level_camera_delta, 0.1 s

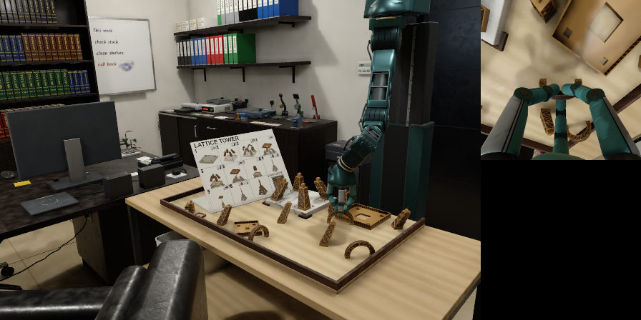R 322 509 1166, 0 100 0, 71 0 -70, 9, tips 0 -11 151, 9 5 152, -14 8 153. Base. Camera 594, -1 26 96, 100 4 0

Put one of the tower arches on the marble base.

R500493500500500500491t500505498i492496496m512494494 B500500500
